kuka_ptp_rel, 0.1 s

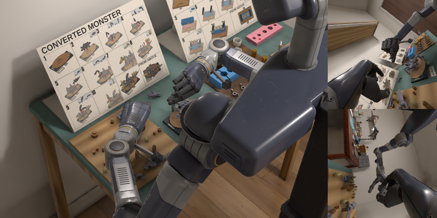R joints 38 25 -51 77 107 -91 -133, 421 1 160, 26 85 -45, -68 49 54, 8, tips 15 30 125, 15 64 126, 6 43 74, -10 40 66, -21 39 60. L joints 89 49 -117 104 130 -26 -104, 442 99 142, 49 -48 -72, -27 70 -66, 24, tips 15 -20 124, 15 -74 126, 7 -44 74, -10 -40 66, -22 -39 60. Torso joints 648. Base. Camera -402 787 1345, 50 -46 -73, -66 -75 1

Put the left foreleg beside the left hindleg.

R: GRIP(8.8)
L: PTP_REL {A1 0.87, A2 0.63, A3 -2.47, A4 1.91, A5 0.47, A6 6.26, A7 4.30}
L: GRIP(24.3)
